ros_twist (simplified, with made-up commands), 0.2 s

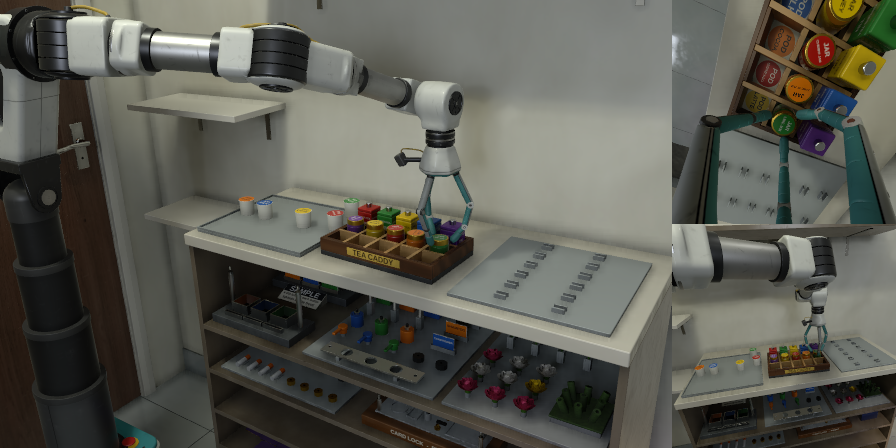R 483 -717 69, 1 0 -100, 99 -17 1, 45, tips 0 -29 199, 25 14 199, -25 15 200. Base. Camera -708 -1270 604, 77 53 -36, 55 -83 -4

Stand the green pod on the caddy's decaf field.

twist: {linear: {x: 0.003, y: 0.008, z: 0.117}, angular: {x: 0.00, y: 0.00, z: 0.00}}
gripper: {position: 0.047}
thumb: {thumb_x: 0.000, thumb_y: -0.008, thumb_z: 0.000}
index: {index_x: 0.007, index_y: 0.007, index_z: 0.000}
middle: {middle_x: -0.007, middle_y: 0.003, middle_z: 0.000}
cmd_vel: {linear: {x: 0.000, y: 0.000}, angular: {z: 0.00}}
